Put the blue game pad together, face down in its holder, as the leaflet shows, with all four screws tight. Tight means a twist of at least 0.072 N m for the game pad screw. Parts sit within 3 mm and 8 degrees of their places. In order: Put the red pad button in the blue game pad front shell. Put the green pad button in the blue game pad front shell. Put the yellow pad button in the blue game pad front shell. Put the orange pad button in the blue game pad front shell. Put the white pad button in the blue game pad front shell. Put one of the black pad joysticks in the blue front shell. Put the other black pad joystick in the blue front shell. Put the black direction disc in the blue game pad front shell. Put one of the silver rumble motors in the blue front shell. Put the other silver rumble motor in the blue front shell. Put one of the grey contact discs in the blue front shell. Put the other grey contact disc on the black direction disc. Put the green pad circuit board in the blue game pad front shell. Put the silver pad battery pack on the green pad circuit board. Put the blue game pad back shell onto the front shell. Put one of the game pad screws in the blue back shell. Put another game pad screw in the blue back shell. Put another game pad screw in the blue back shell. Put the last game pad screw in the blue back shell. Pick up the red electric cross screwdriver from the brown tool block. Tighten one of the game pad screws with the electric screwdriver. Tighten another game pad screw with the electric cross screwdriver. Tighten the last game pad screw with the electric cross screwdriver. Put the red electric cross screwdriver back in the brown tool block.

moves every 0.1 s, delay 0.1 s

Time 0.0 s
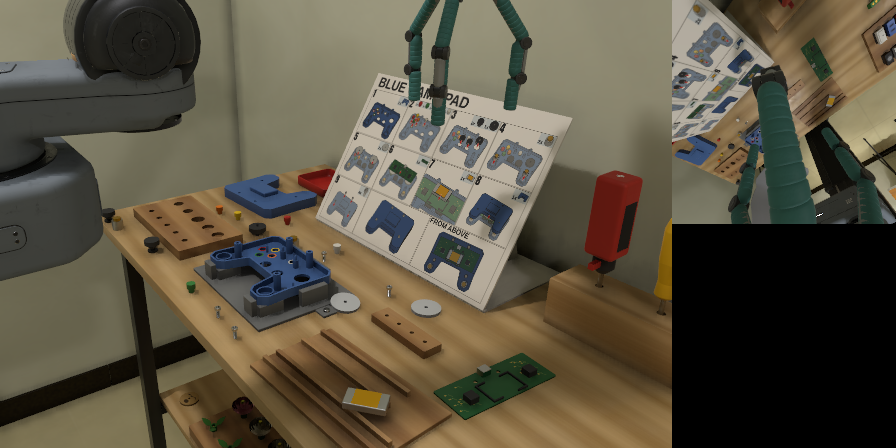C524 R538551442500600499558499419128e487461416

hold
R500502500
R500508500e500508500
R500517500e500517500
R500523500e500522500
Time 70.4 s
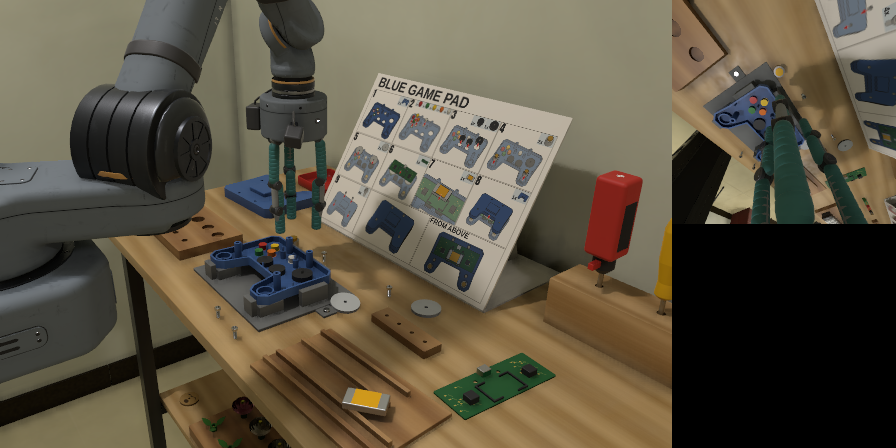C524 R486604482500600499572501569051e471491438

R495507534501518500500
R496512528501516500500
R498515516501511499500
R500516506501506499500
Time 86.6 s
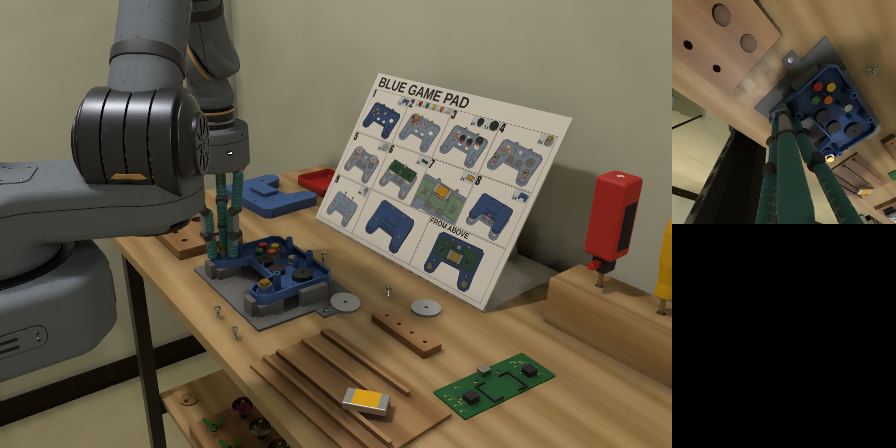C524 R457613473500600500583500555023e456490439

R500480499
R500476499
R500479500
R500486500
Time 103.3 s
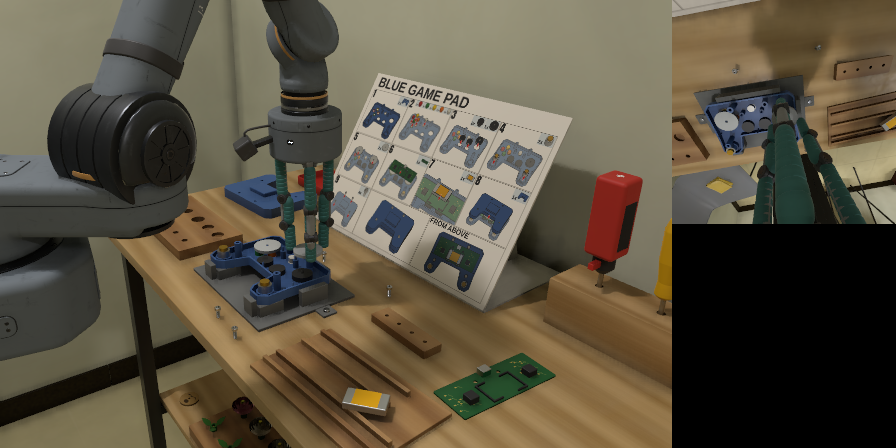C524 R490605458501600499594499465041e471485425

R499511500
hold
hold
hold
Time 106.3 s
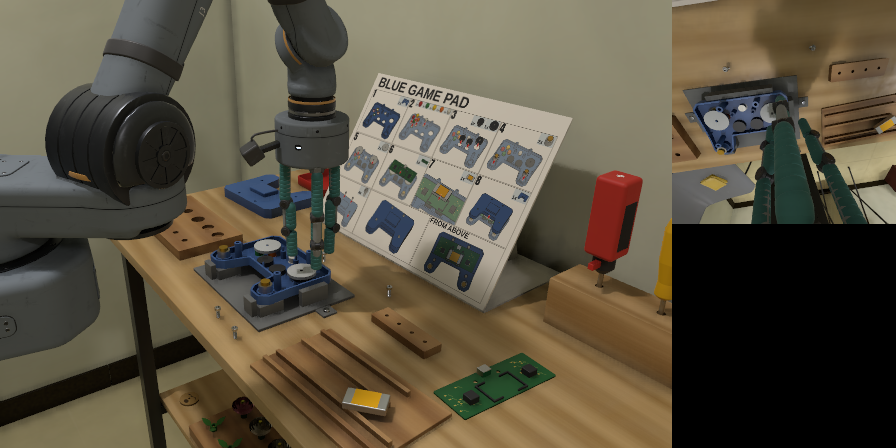C524 R495605452499600499595500469048e474485422

R542499462500493500500
R542500462500493499500
R543500462500493499500
R543500462500493499500
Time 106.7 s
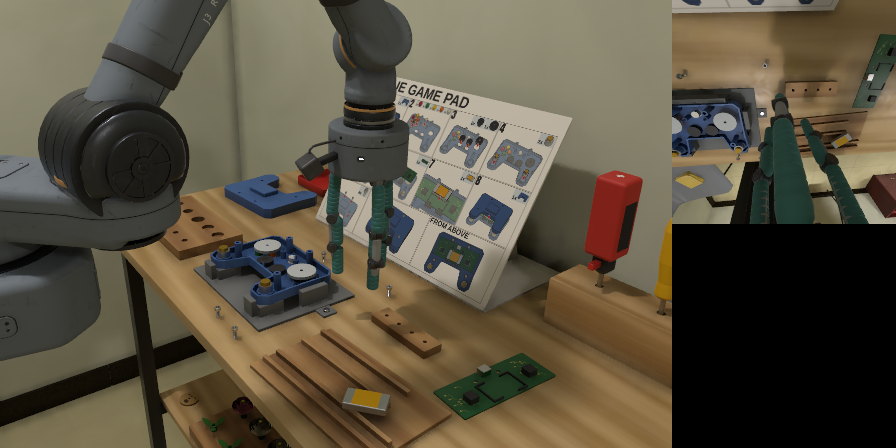C524 R515604434499600499598501481056e485487408

R543500463500493499500
R543500463500493499500
R542502463500493499500
R541505463500493499500
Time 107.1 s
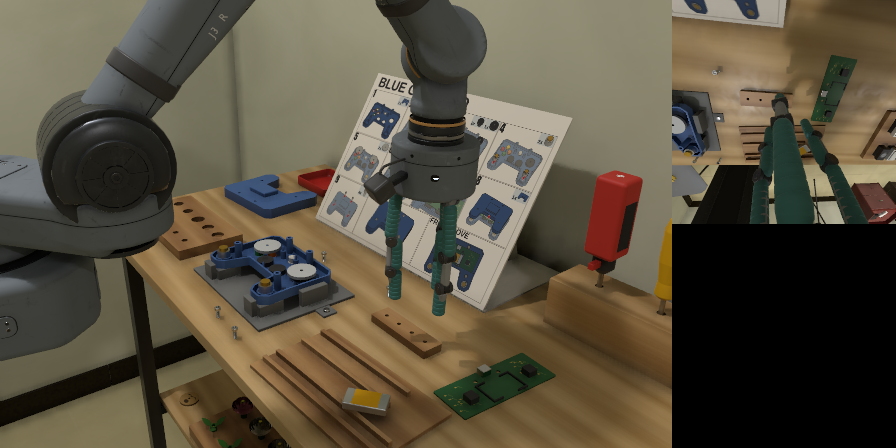C524 R531604420499600500599501490056e492490401

R537513467500493498500
R531520474500494498500
R518522485500496499500
R506520495500498499500
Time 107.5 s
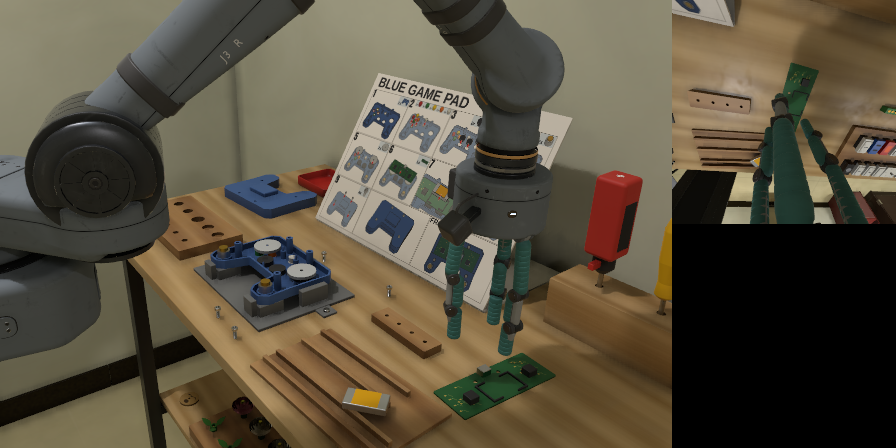C524 R547609406500600500600500500056e502498394

R501512501
hold
hold
hold
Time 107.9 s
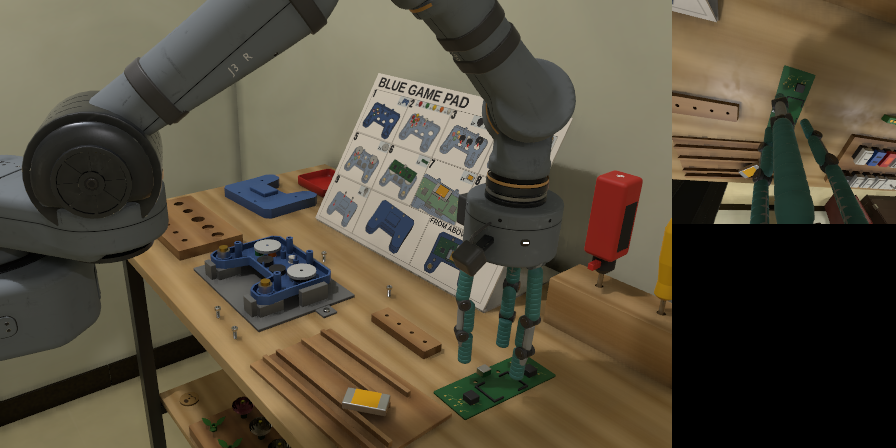C524 R549615404500600500600500501056e505502393

hold
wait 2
R499504501500499500473
R499509502
R499512503500499500500
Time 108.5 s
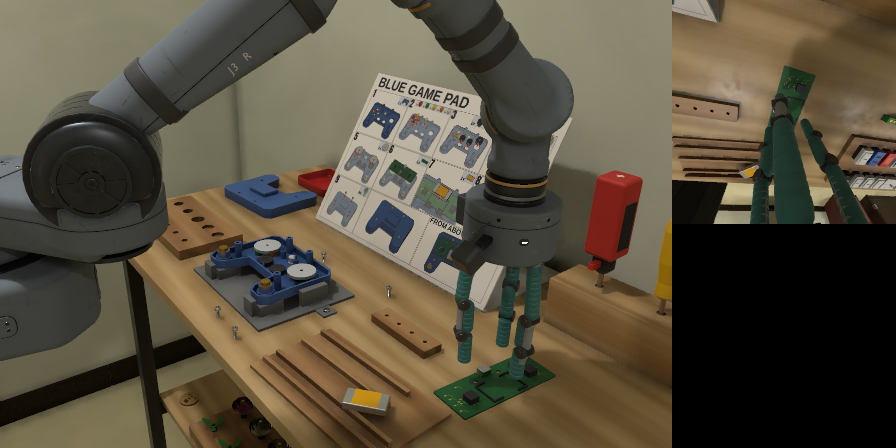C524 R548616405500600500600500502054e505502394

R499512503
R499511502
R500510500
R500507500
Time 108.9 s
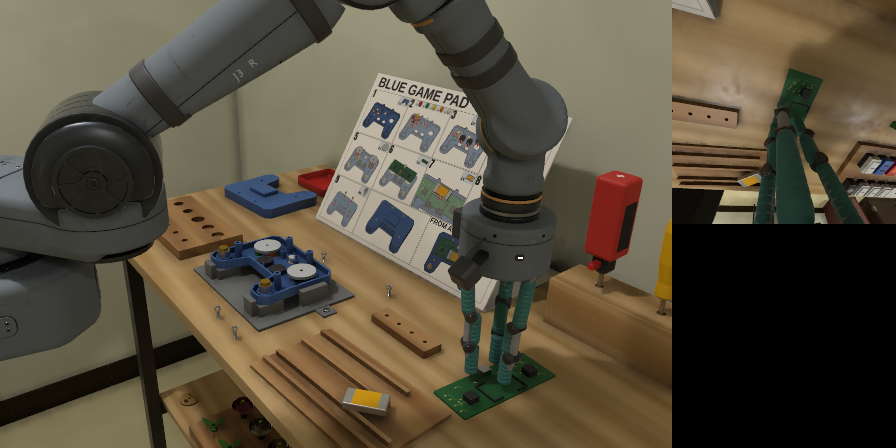C524 R548620406500600500600500503029e506504395

R501503500500501500480
hold
R500500500500499500500
hold
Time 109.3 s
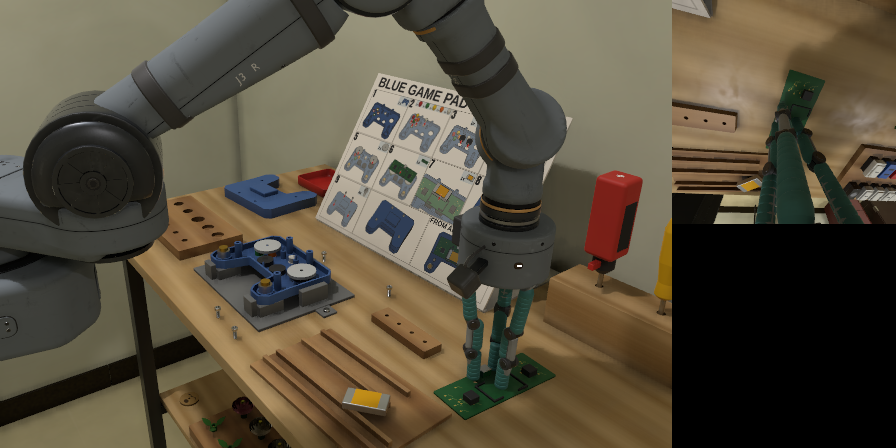C524 R548622406500600500600500502021e507506395

hold
hold
hold
hold
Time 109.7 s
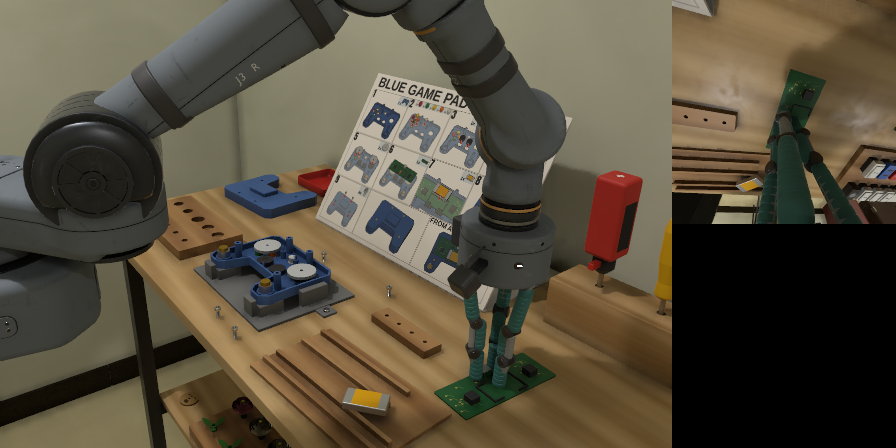C524 R548622406500600500600500503017e507506395

hold
R500488500
R499475500500501500500
R495465503500508500500
R491464508500514500500
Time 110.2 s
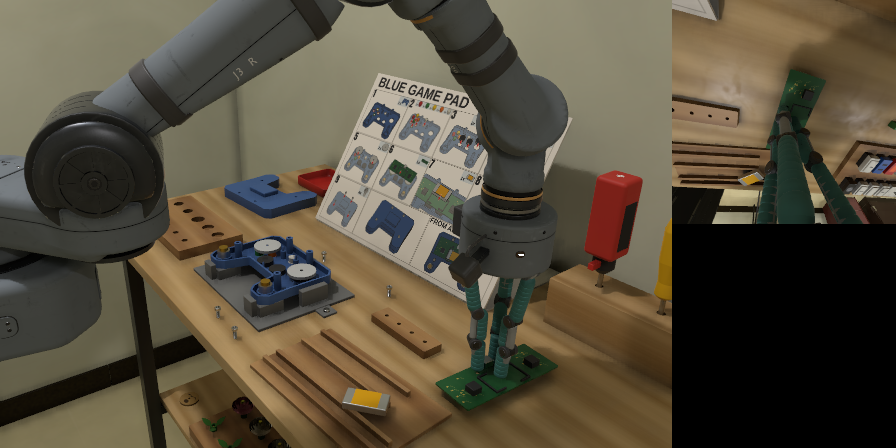C524 R548617406500600500600499503017e505502394

R484468516499517501500
R477475523500518501500
R472484527500519501500
R470491528500519501500
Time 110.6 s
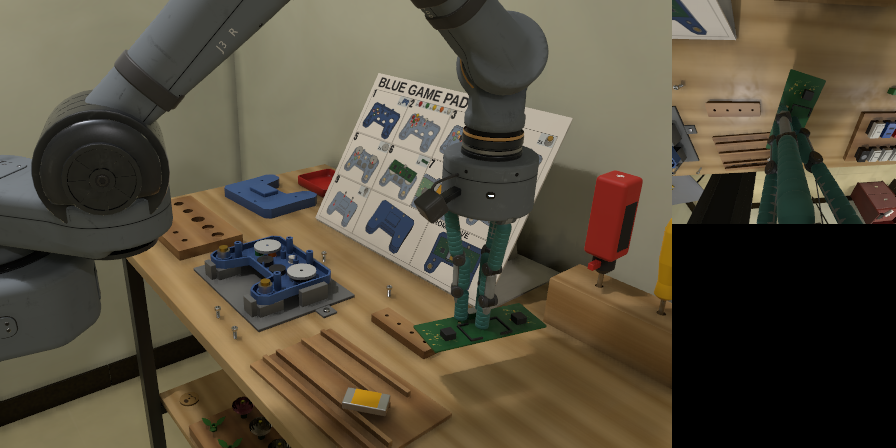C524 R542603412501600500598499479017e496493397

R469497530500518501500e483491514
R469500530500518501500e484493515
R469500529500518500500e484493516
R469500530500519500500
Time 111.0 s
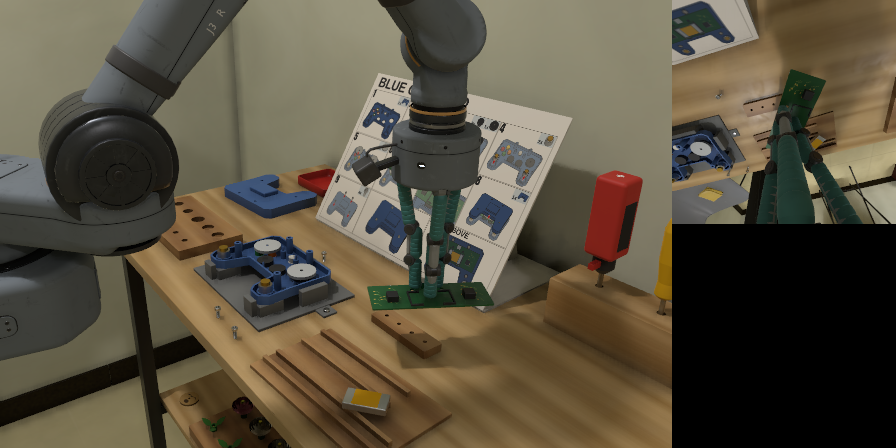C524 R529601424501600500588499453017e488488403

R469500531500519501500
R469500530500518501500
R469500530500518501500
R469500530500518500500
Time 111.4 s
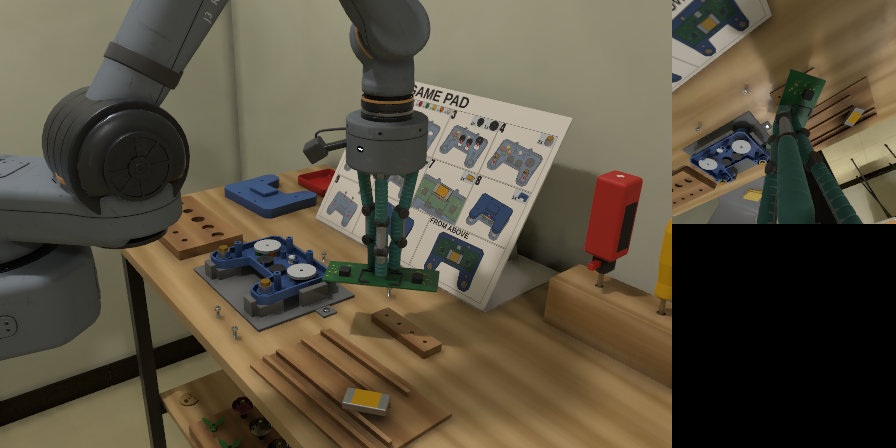C524 R516601437501600499572499431017e482485411

R469500530500519500500
R468500530500519500500
R469500530501518501500
R469500530501518501500
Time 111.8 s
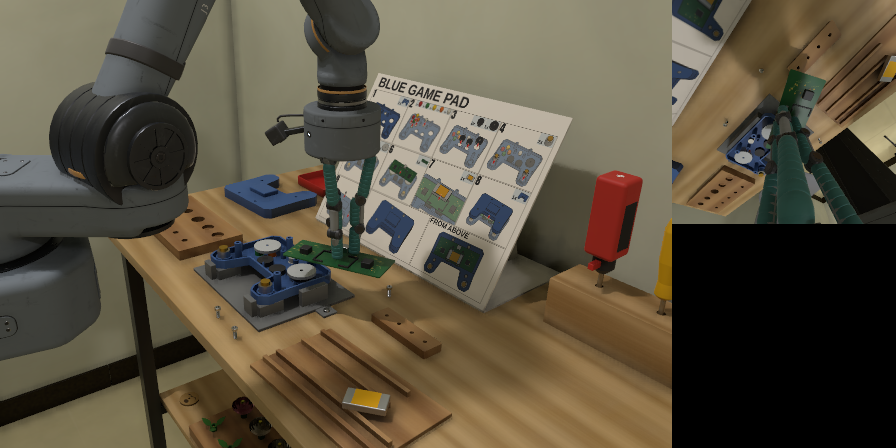C524 R500601452501600499548498412017e473483422

R469501529500518501500
R469503530500518500500
R472505528500517500500
R476508523500515500500
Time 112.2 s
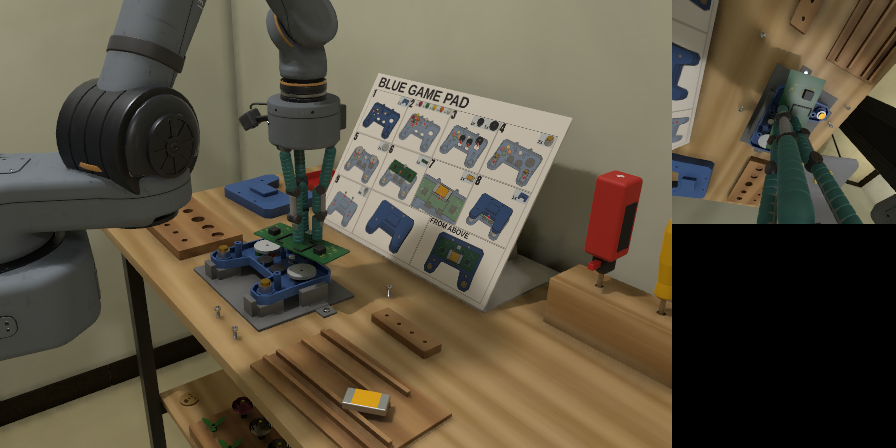C524 R489601463500600499526499403017e469483429

R486512514500510501500
R495514505501505501500
R500509501501502500500
hold
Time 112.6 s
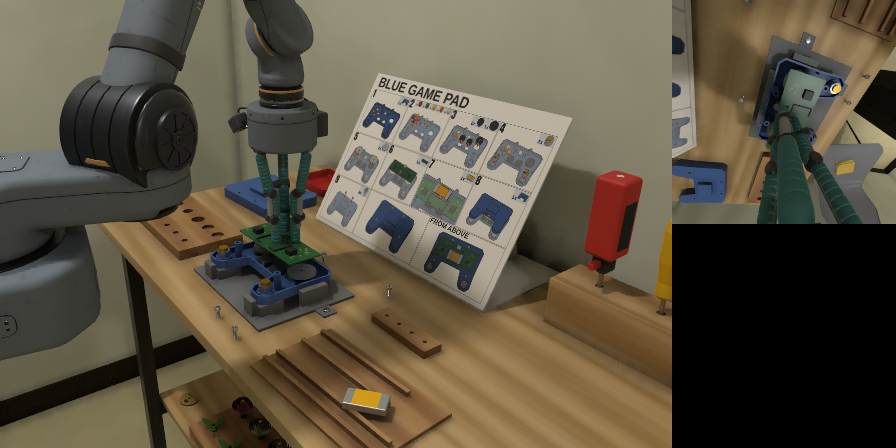C524 R482606470500600498510498401017e467486437

R500500500500500500500
R500500500
hold
hold
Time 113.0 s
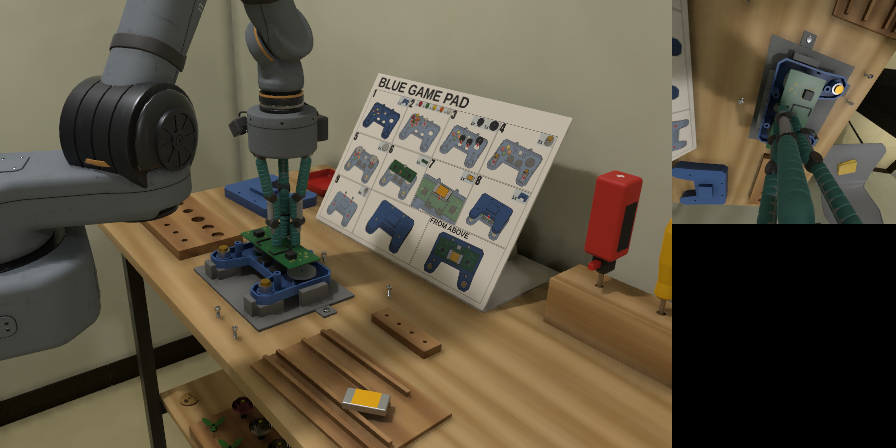C524 R482607470500600499510499400017e467486438

hold
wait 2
R501502500500501499500
R501505500
R501506501
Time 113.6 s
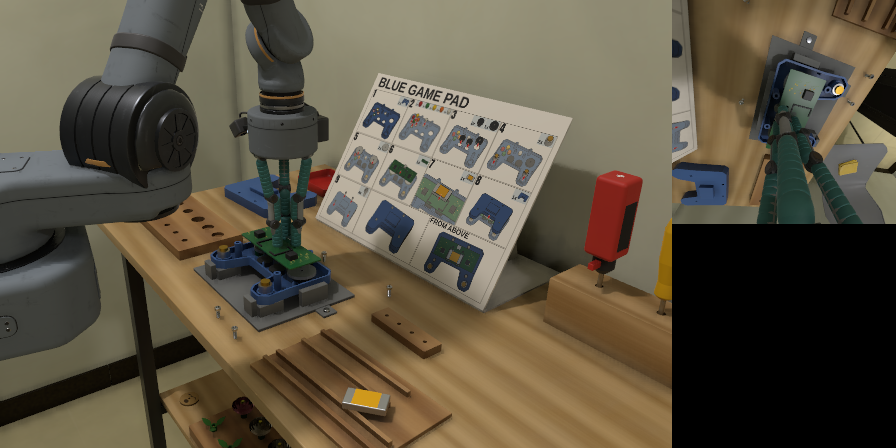C524 R483608470501600499509499400017e467486438

R501505501500500499500
R501504500
R500504500
R500504500
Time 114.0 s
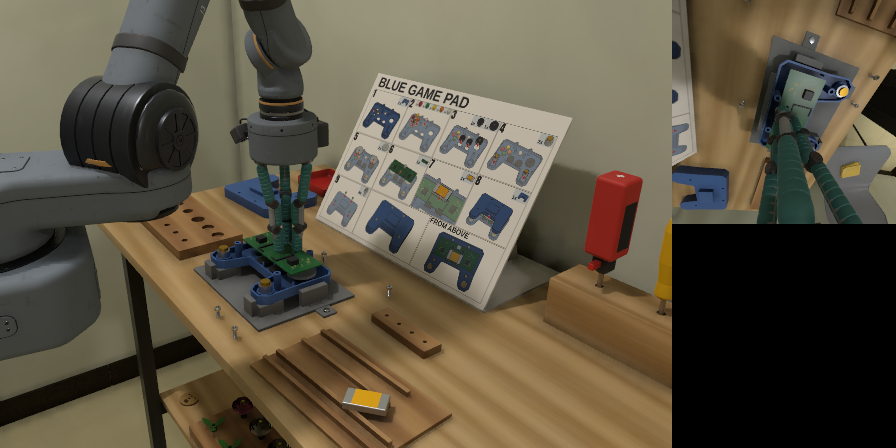C524 R483610470502600499509499400017e468487440

R500503500
R500502500
hold
hold
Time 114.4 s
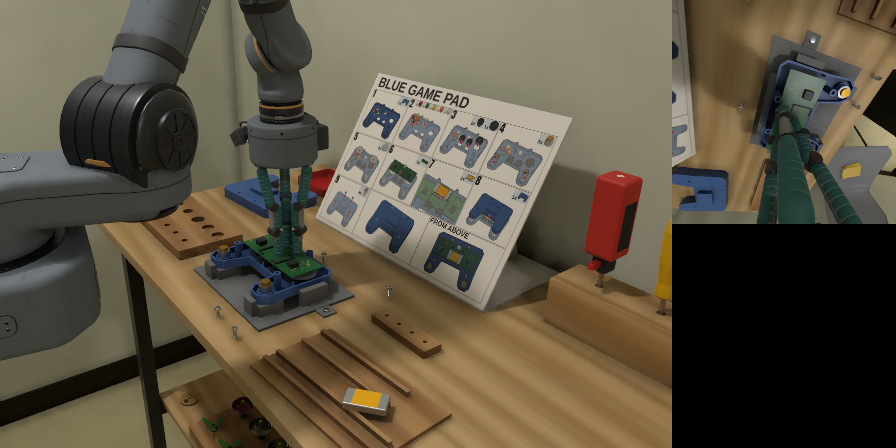C524 R483611470502600499509499400017e468488440

R500501500500500500510
R500501500500500500505
hold
hold
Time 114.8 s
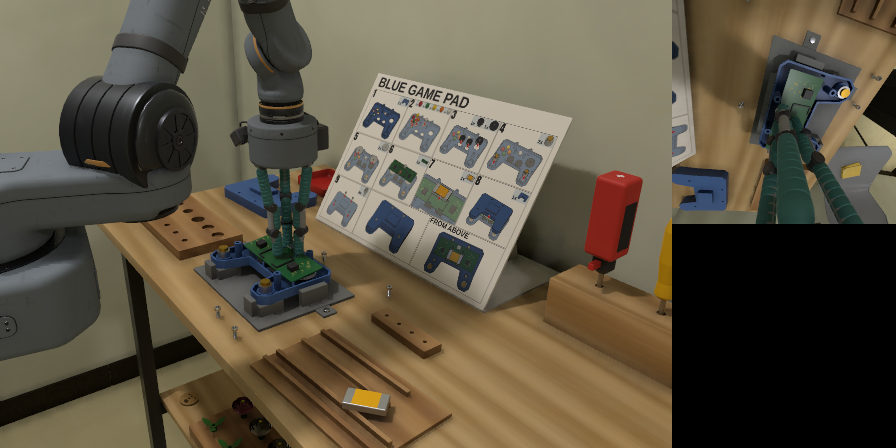C524 R483611470502600499509499400021e468488440

R500501500
hold
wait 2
R500494500
R501487497499500500540
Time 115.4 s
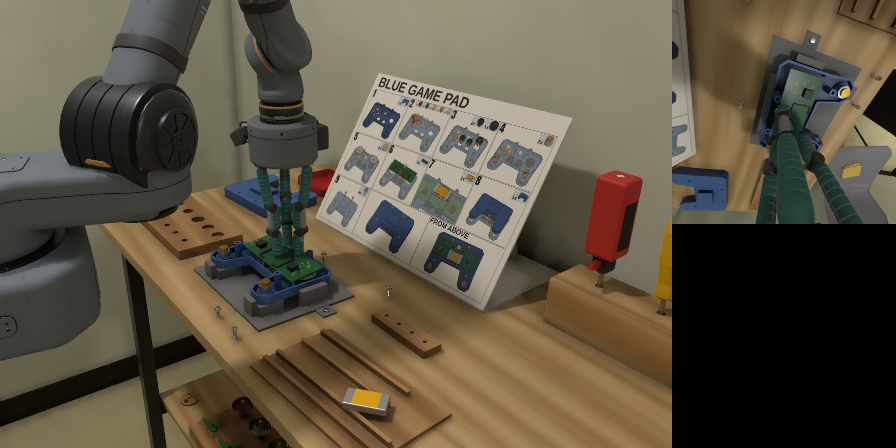C524 R483611470502600499509499400022e468488440

R506484483500496500540
R511487467500492500540
R515492456500489500540
R517496452500488501540
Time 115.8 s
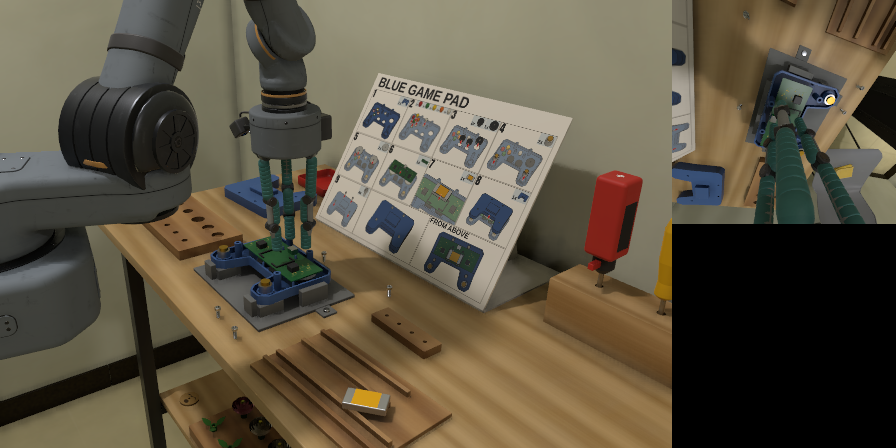C524 R486605461502600499517499401043e468483428

R517499451500488501537
R517500450499489500500
R517500451499489500500
R518500451499488500500
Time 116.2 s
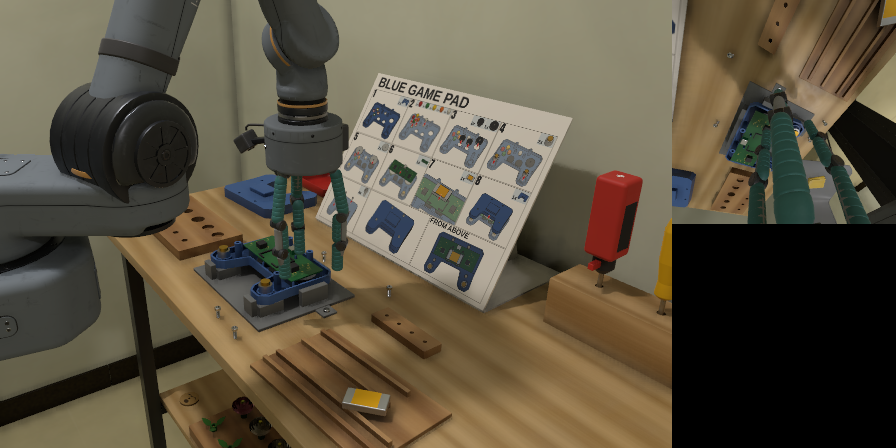C524 R492604442501600500532500405074e471481416

R518500451500488500500
R517500450500489500500
R517500450499489500500
R517500451499488500500
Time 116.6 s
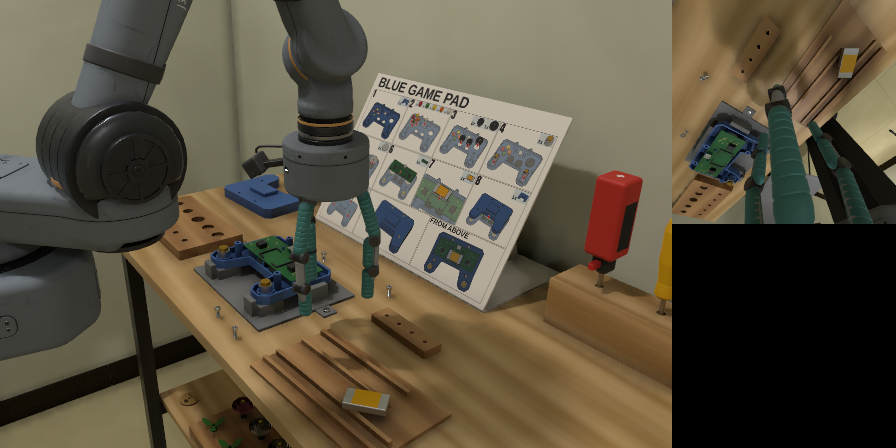C524 R500604421501600501548500412084e473480401

R518502451499488500500
R517504452499489500500
R515509457499489500500
R512514465499490500500
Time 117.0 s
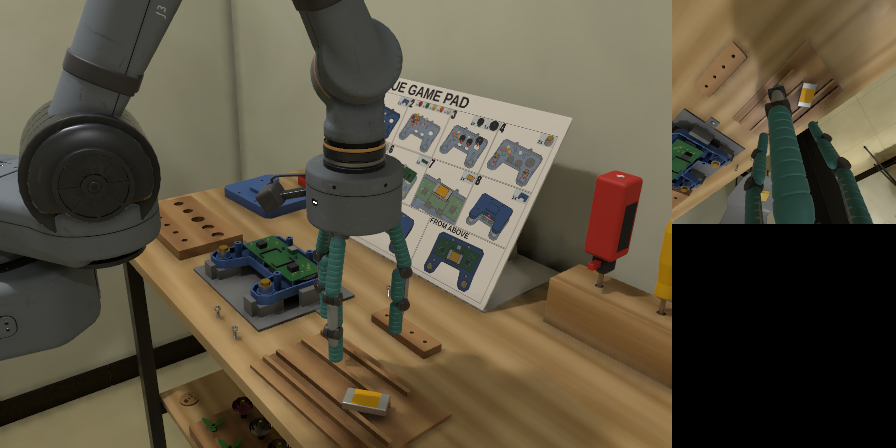C524 R507605400500600500562500422084e477481388

R508517480500494500500
R503516493
R501510500499499499500
hold
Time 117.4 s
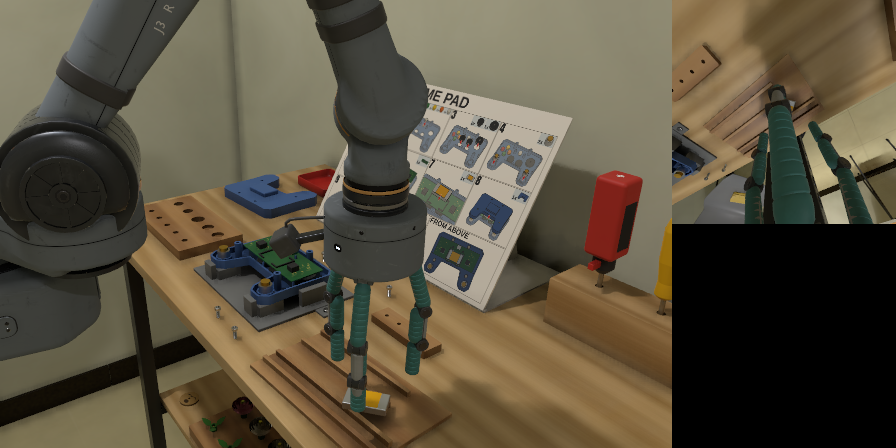C524 R510612390500600501569501428084e484485383

hold
hold
hold
hold
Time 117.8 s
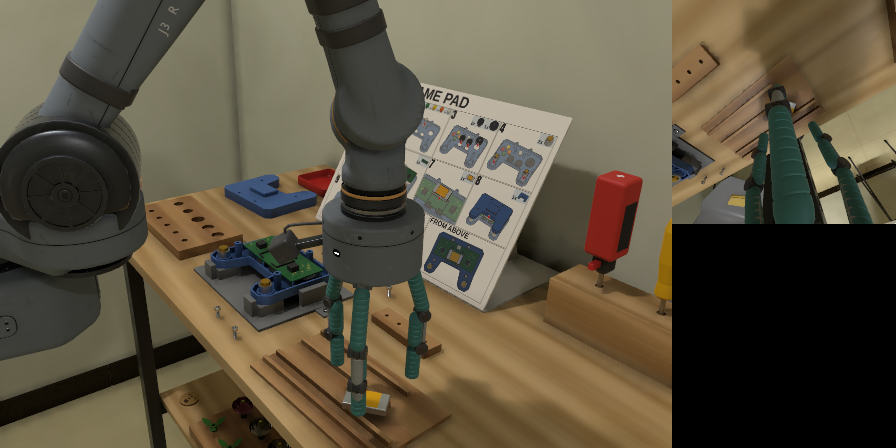C524 R510612390500600500570500428084e484485383

hold
R500503501500500500468
R500507502
R499509503500501501500
R500508503
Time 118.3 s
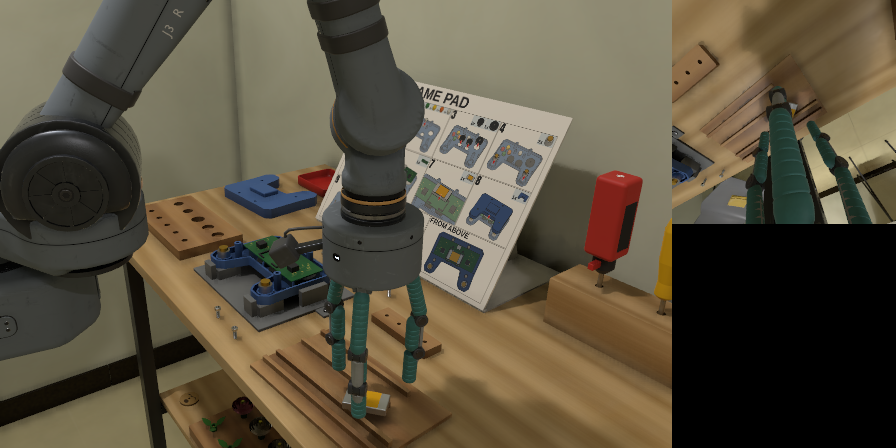C524 R510614391500600500570500428075e485486384

R500508502
R500507500
R500505500e500504498
R500503500500501500480e499503498
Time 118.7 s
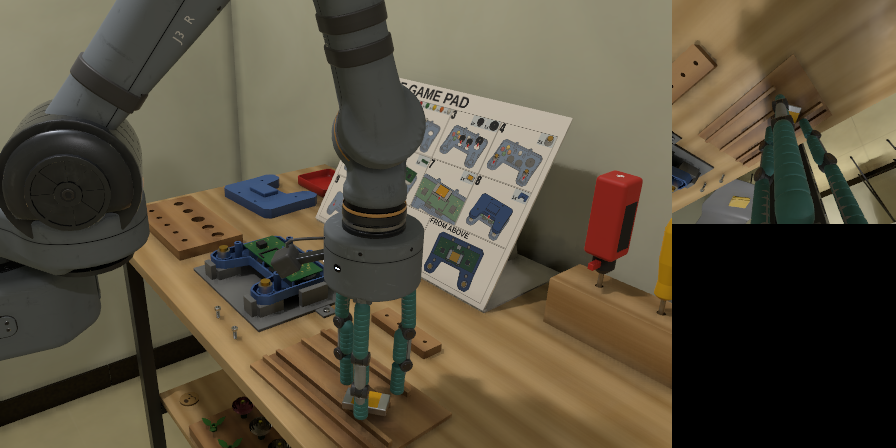C524 R510617391499600500569500428052e488488385

hold
R501500500500499500500
hold
hold
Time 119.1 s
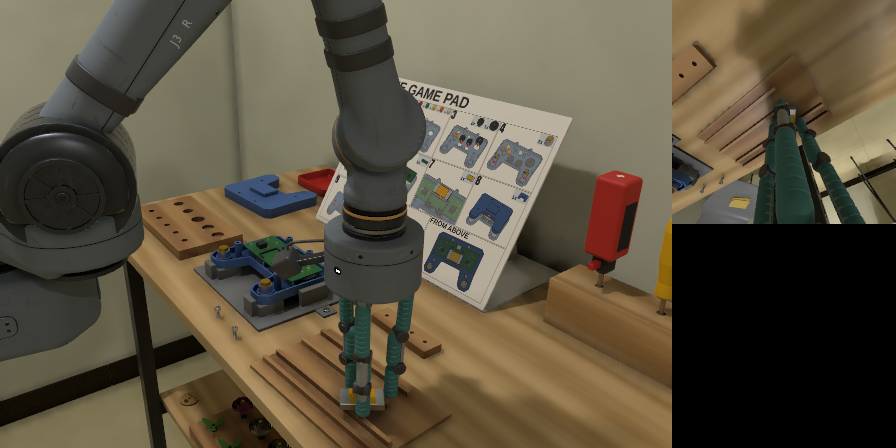C524 R510618392499600500569500428036e488489385

hold
hold
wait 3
R500500500500500500516
hold
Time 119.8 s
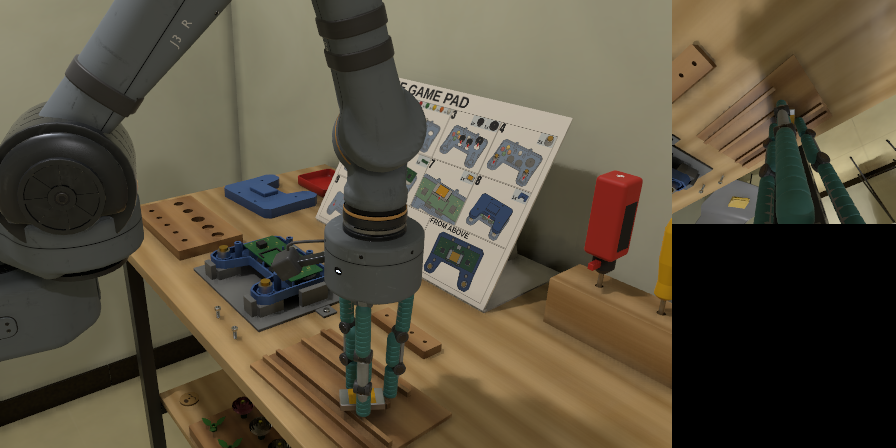C524 R510618391499600500569500428035e488489385

hold
hold
hold
hold
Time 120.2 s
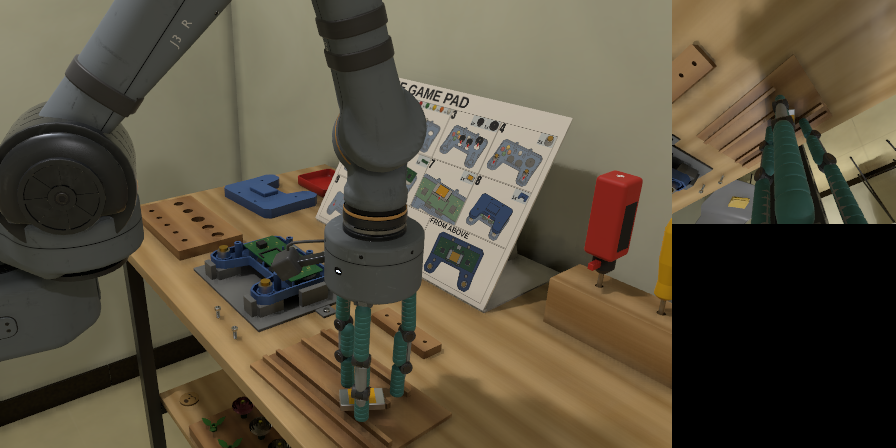C524 R510618391499600500569500428051e488489385

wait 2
R499494500
R499489500500500499533
R500487500
R500489500
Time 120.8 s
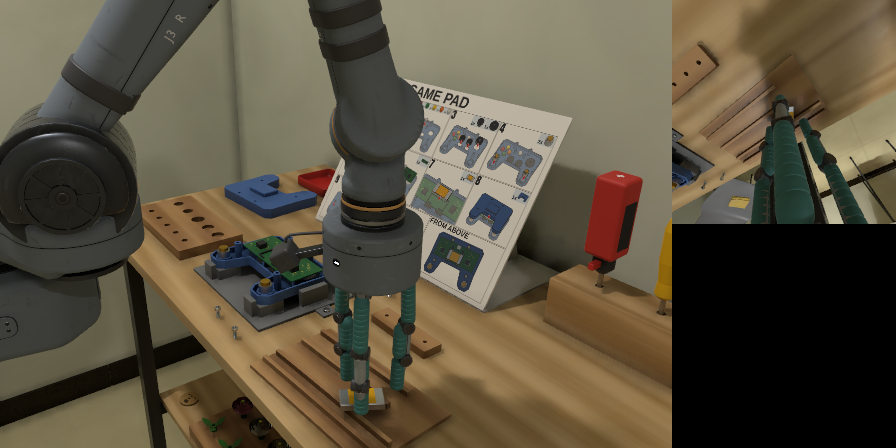C524 R510614391501600500570499428056e485487384

R500494500
hold
hold
hold
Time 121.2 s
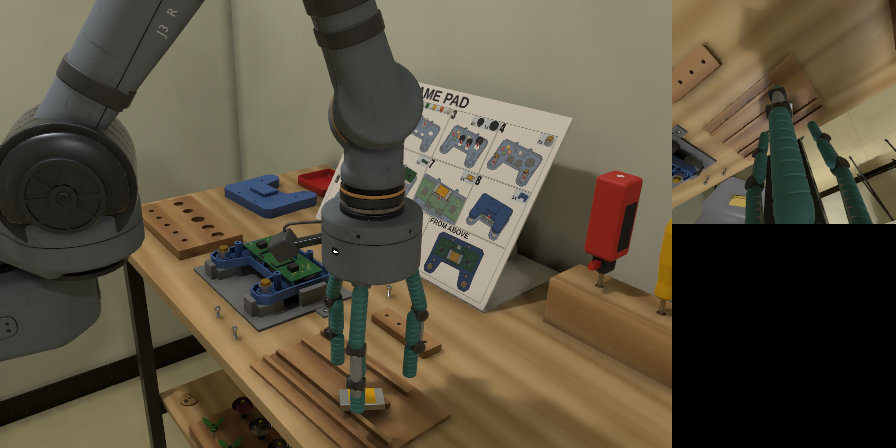C524 R510612391500600500569500428084e483486383

hold
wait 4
R500501501500496500469
R499502501500492500500
R498503501500488500500
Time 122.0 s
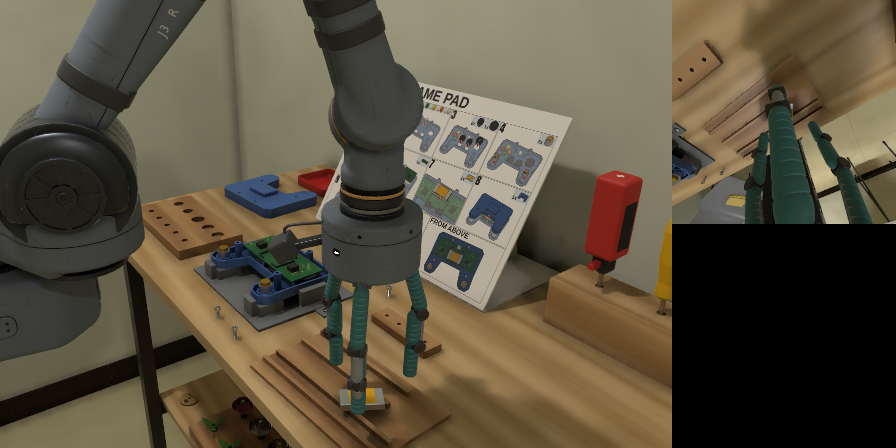C524 R510613392500600500574500432078e484486384

R497504501501484501500
R497504502501483501500
R498505502500485500500
R498507501500490500500
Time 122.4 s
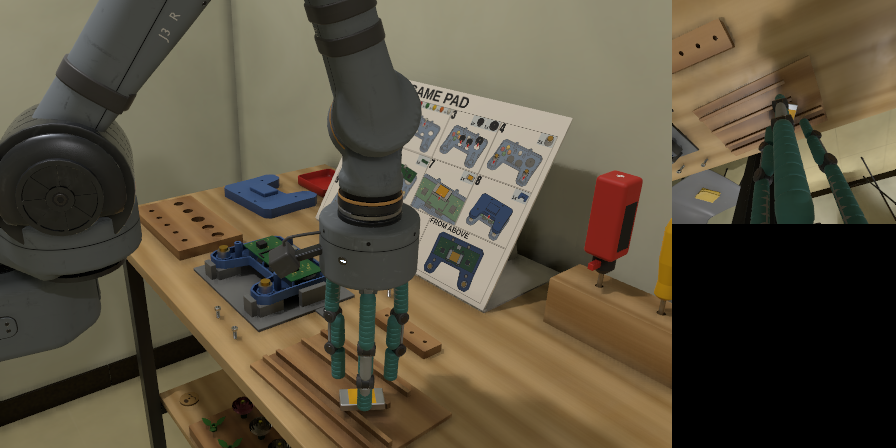C524 R509614392500600501586501449053e484487384

R499509501500495500500
R500507500500499500500
R500504500500501500480
hold
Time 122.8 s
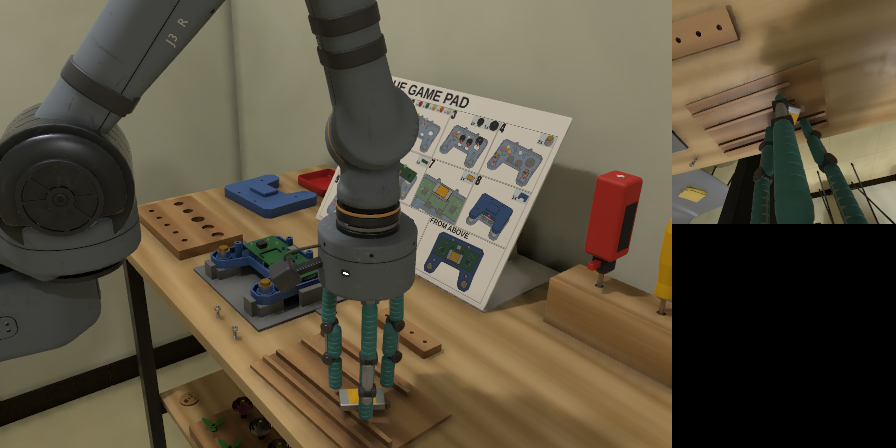C524 R509618392499600500589501455053e487489385

R500500500500499500500
hold
hold
hold
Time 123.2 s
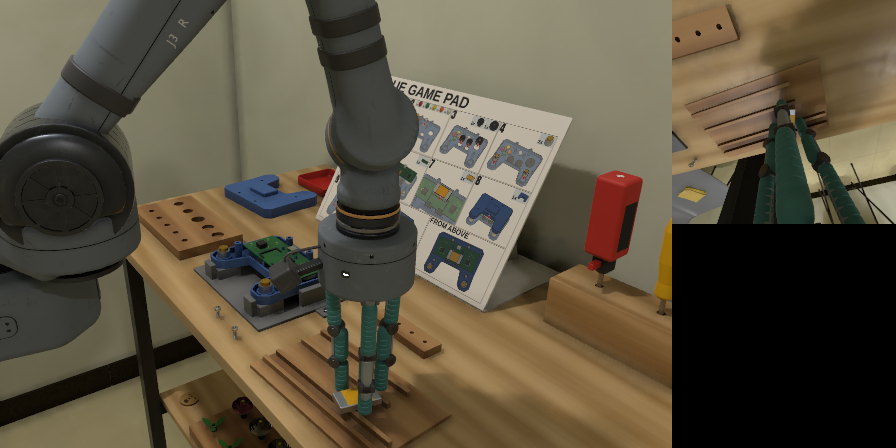C524 R509618392499600500589501455035e487489385

hold
R500500500500500500497
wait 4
R500500500500500500515
hold
hold
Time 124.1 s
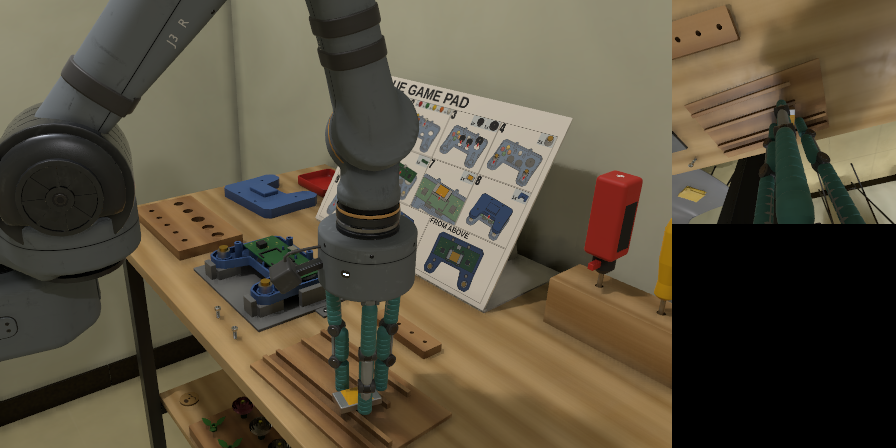C524 R509618392499600500589501455036e487489385

hold
hold
hold
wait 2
R499494500
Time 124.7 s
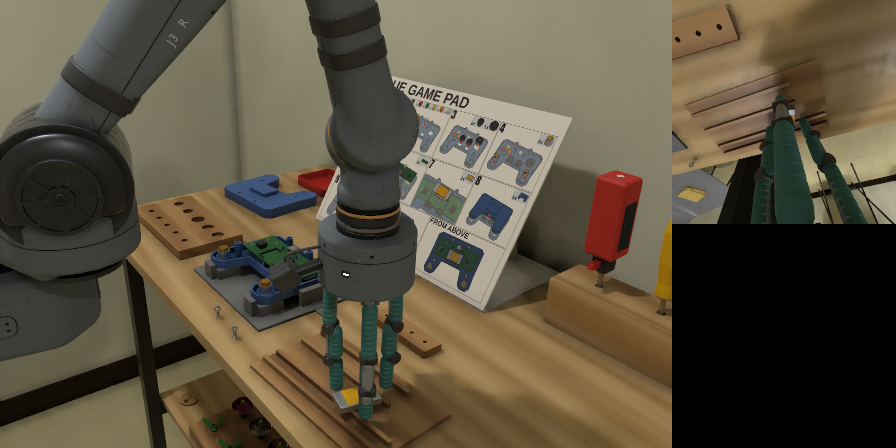C524 R509618392499600500589501455050e487489385

R499489500500500500534
R499487500
R500489500
hold
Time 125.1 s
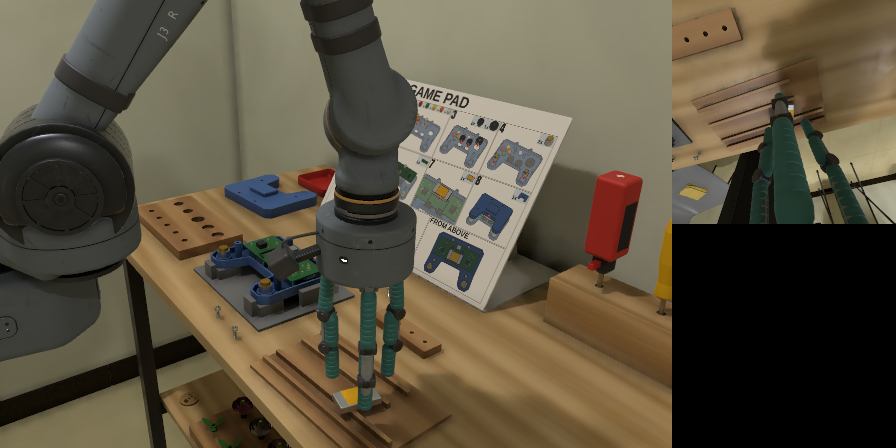C524 R508613392500600500589500455066e483486384

hold
R500500500
hold
hold
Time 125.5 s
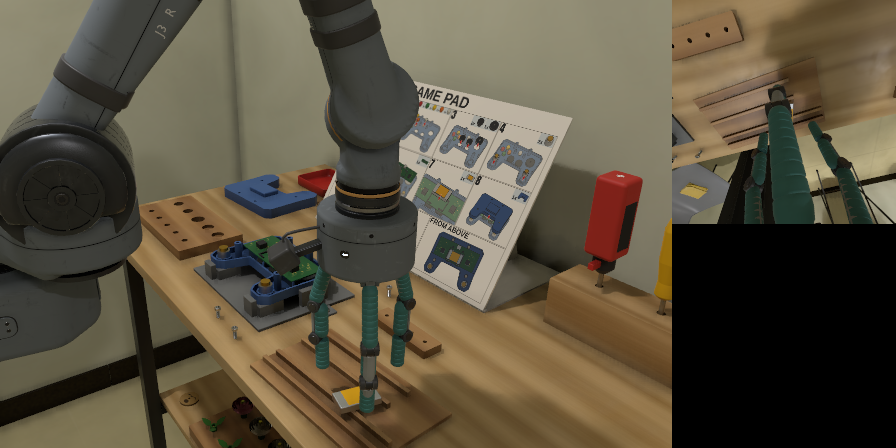C524 R508612393499600500589501455084e483486384

hold
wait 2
R499501500500497499468
R498502500500493499500
R497504500500488500500
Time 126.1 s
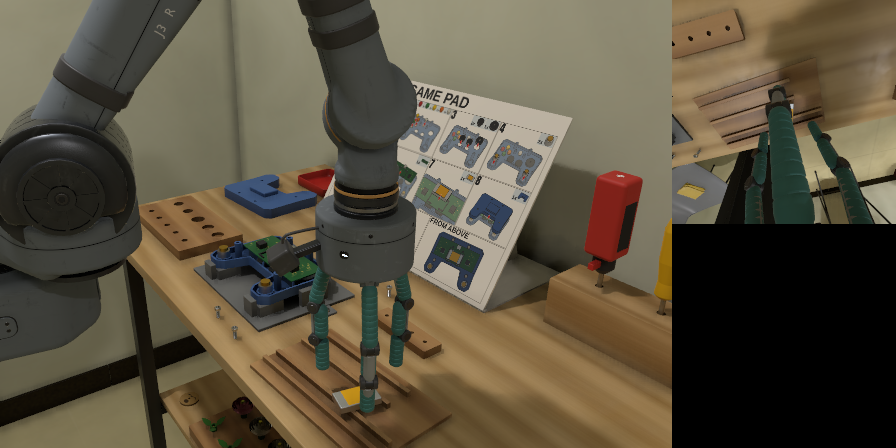C524 R508613393500600500591500458079e483486384

R497505501500484500500
R497505501500483500500
R497505501500485499500
R498507500500491499500
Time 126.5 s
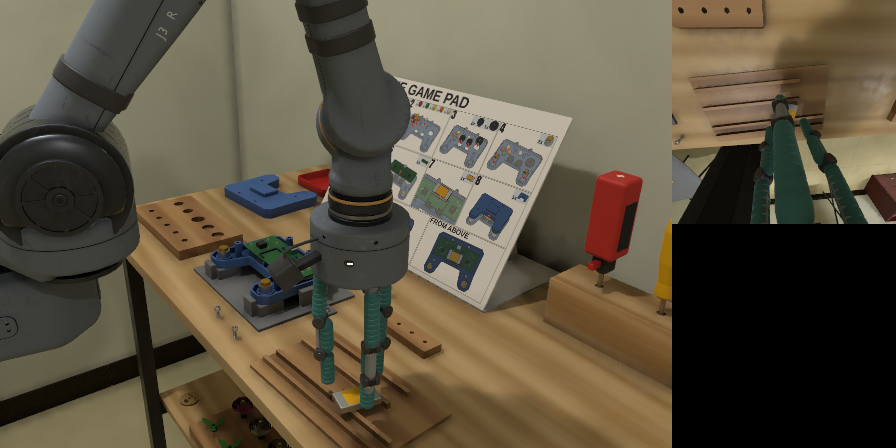C524 R507615393500600500598500479052e483486384

R499509500500496500500
R500507500
R501504500500501500480
hold
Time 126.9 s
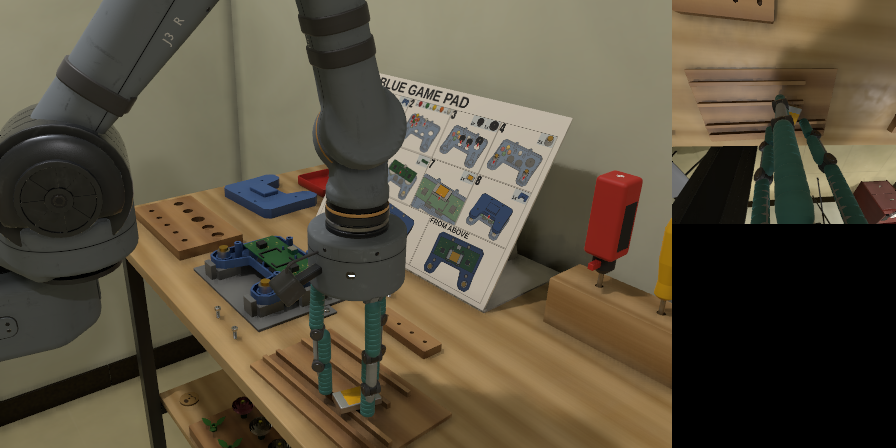C524 R507618393500600500599500485052e485488385

R500500500500499500500
hold
hold
hold
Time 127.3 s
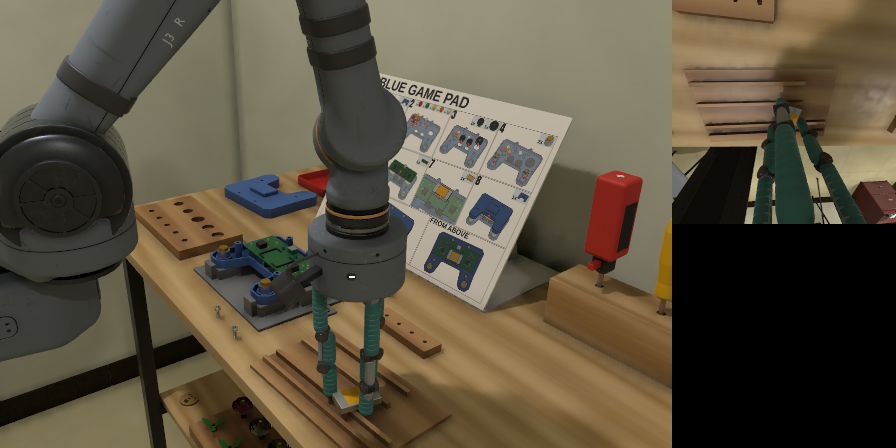C524 R507618393501600500599500486039e486488385

hold
hold
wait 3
R500500500500501500492
hold
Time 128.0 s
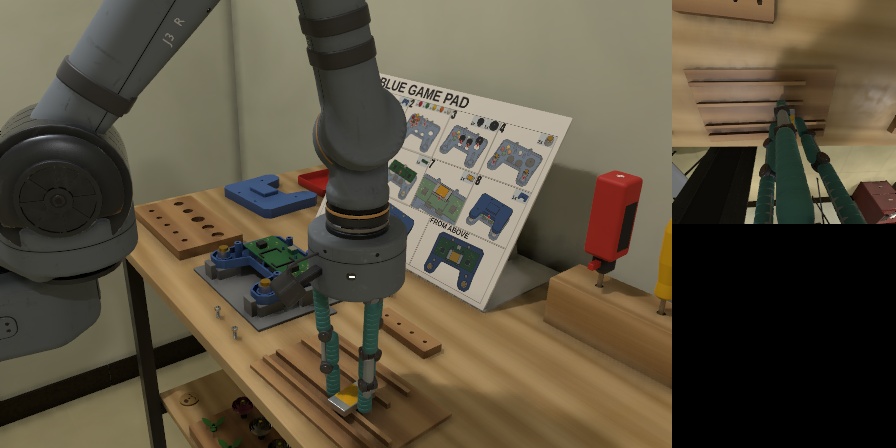C524 R507618393501600500599500486034e486488385

R500500500500501500500
hold
hold
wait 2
R500488500
